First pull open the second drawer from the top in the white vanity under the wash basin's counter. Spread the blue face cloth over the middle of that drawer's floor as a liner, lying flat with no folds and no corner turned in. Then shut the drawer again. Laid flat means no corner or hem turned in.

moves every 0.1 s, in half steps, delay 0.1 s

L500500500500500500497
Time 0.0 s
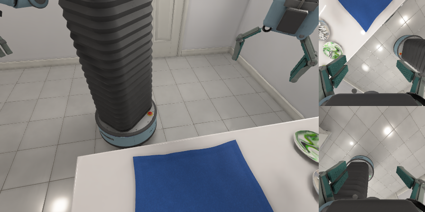C547 R336592409500600500416500554120e367554458 L565554338500600500415500553120e534489390

L497506498499504502500
L491514495497512501494
L484526492496522502500
L478536489494528506495
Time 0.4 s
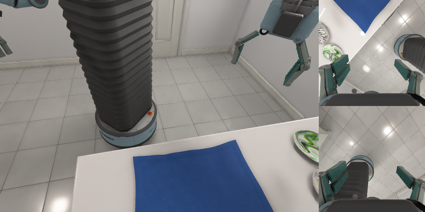C547 R336592409500600500416500554120e367554457 L564557338499600499419500558112e534490390

L477542488492532505500
L476542490492534505495
L475544492491532507500
L474546496490530508495
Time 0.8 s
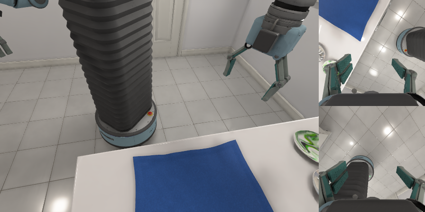C547 R336592409500600500416500554120e367554457 L558565336495600496434500576102e535492390

L474548501490530508500
L475550503489530507495
L476554509488528509500
L476556513489524510494
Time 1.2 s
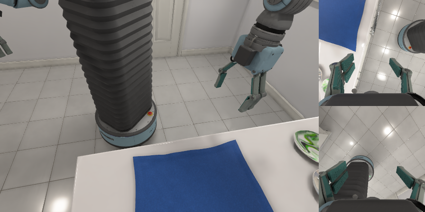C547 R336592409500600500416500554120e367554457 L553576336488599491453502588092e536495391

L478558522488522512500
L476560525487522511493e527544537
L471558522484522511500e520532528
L465554519481522512492e507514511
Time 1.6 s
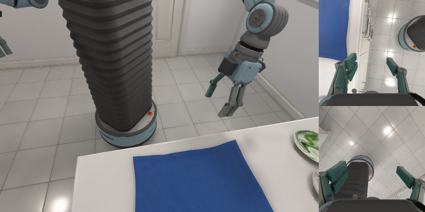C547 R336592409500600500416500554120e367554457 L547588340479597485468507594078e540501397

L465548516478520510500e505506508
L462540510474518508490e510510515
L456532504473518507500e511516521
L452528499468516507490
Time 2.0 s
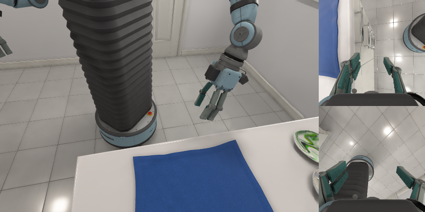C547 R336592409500600500416500554120e367554457 L539598343470592474481521596061e542504399

L451522492466512506500
L452518490465506505493
L453518488465500505500
L458520489466494506497
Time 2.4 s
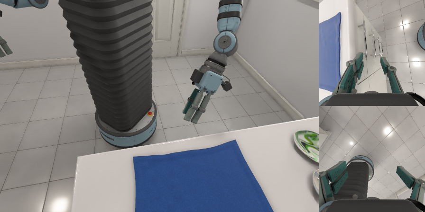C547 R336592409500600500416500554120e367554457 L529603342464582455487544589047e545509405

L462522489470488503500
L464526490471482501500
L467530492476478497500
L471536494484478492496
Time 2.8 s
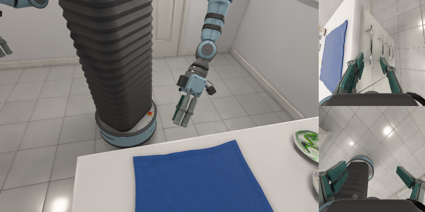C547 R336592409500600500416500554120e367554457 L521608339469570436479561576043e546522416

Re500500500 L475540492490480489500e467580536
L478542489499482486500
L482540491507486481500
L488542493513492478497
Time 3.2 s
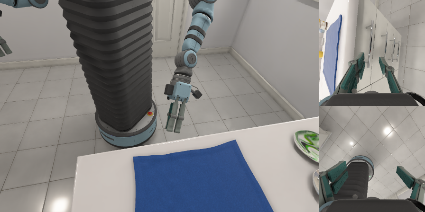C547 R336592409500600500416500554120e367554457 L515616337485568429475567570040e540538423

L489534496515496479500
L489526498516500484500
L495516501511502490500
L497506501505500496500
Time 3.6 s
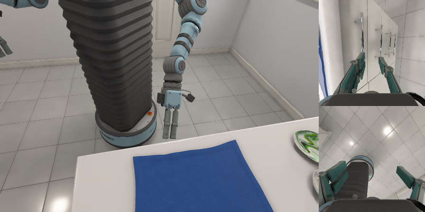C547 R336592409500600500416500554120e367554457 L513623336495577436482562576037e532547422

hold
hold
hold
R499504502 L502504501
R500516500e500516500 L500516500e501514498
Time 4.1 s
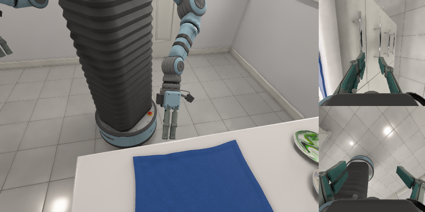C547 R336592409500600500416500554120e367554457 L513623336497577437482562577037e531548422

R500530500e500532500 L500530500e503530499
R500544500e500544500 L500544500e500544500
R500552500e501546503 L500552500e494550499
R500548500e502544501 L500550500e496546500
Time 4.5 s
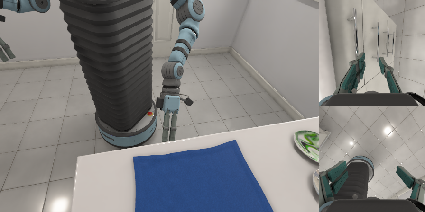C547 R336599409500600500416500554120e367559458 L513630336496577437482562577037e531554422

R500542500e500544500 L500542500e501542498
R500540500e500542500 L500540500e503540499
R500542500e500544500 L500540500e501542498
R500540500e500542500 L500540500e501540498
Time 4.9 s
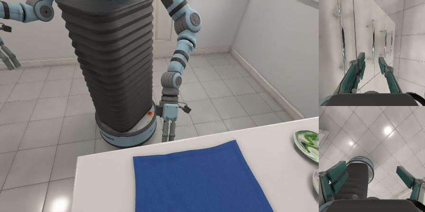C547 R336609409500600500416500554120e367569458 L513640336496577437482562577037e530564422

R500542500e500542500 L500542500e501540498
R500544500e500544500 L500542500e501542498
R499538502e498544499 L500538500e505538499
R500524500e497538498 L500526500e510530499
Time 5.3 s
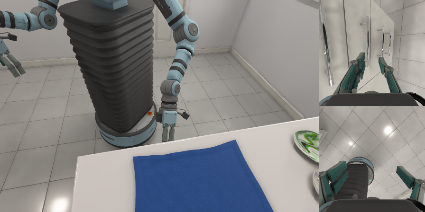C547 R336618409500600500416500554120e367578458 L513649336496577437482562577037e530573422

R500514500
R500502500
L500500500
hold
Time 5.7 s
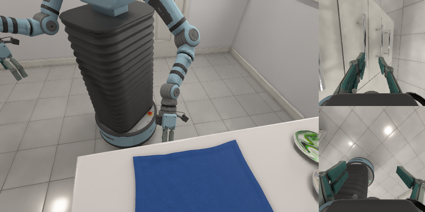C547 R336621409500600500416500554120e367583457 L513652336497577437482562577037e532576422

hold
L500502496
L501506487
L504510474
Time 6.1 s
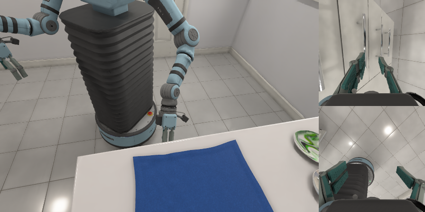C547 R336621409500600500416500554120e367583457 L513652336496577437482562577037e531577421

L505514464501500498503
L507518457501500498503
L506522455500500500497
L504526458500500500500
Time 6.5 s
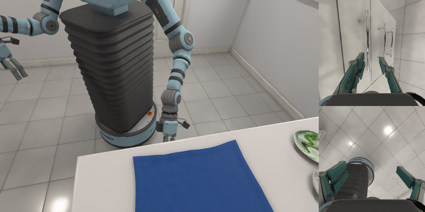C547 R336621409500600500416500554120e367583457 L514655329496578437483561577039e525580416

L501528463
L500526472
L501522479
L500518484
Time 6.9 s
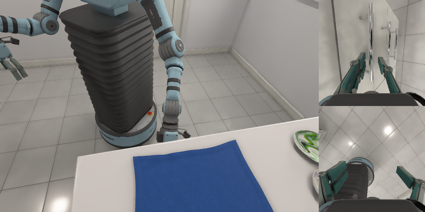C547 R336621409500600500416500554120e367583458 L514661321496578437483561577034e514582407

L501512491501498498503
L500506496501498498503
L501502498501500498503
L500502500500500500496
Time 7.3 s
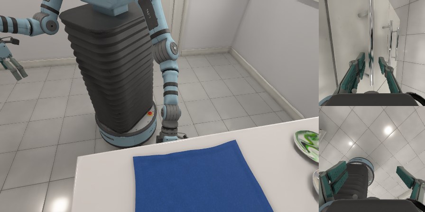C547 R336621409500600500416500554120e367583458 L514664319496578437483561577037e509582402

L500500500500500500462
L500500500
hold
hold
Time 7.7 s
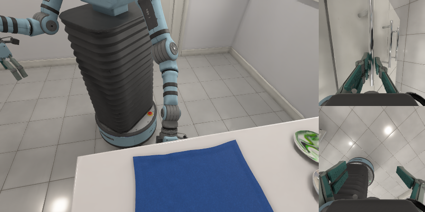C547 R336621409500600500416500554120e367583457 L514664318496578437483561577011e509582402

hold
hold
L498502520
L494502538
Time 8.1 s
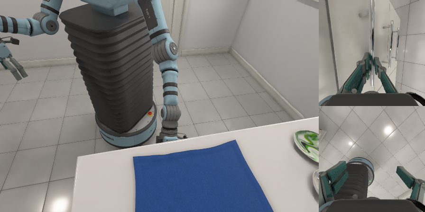C547 R336621409500600500416500554120e367583457 L514664319497578437482561577011e509582402

L487502569
L480502593
L475502604
L478504599504502500500
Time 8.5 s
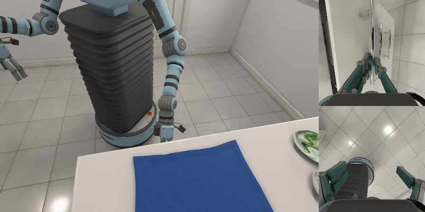C547 R336621409500600500416500554120e367583457 L511663333497577437482562576011e519584417

L478504599508502502500
L478504596508502502500
L477504598506502501500
L478506596506502501500
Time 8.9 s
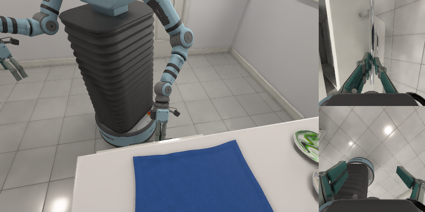C547 R336621409500600500415500553120e367583457 L507663354497579439482560578011e528582433

L477506601508502502500
L477506601508502502500
L478506596508502502500
L477506598508502502500
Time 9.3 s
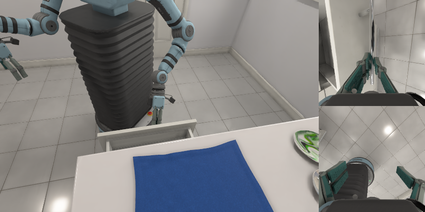C547 R336621409500600500416500554120e367583457 L502663375496581441481557580011e530580447

L478506596508502502500
L477506601508502502500
L478506599509502501500
L477506601509502501500
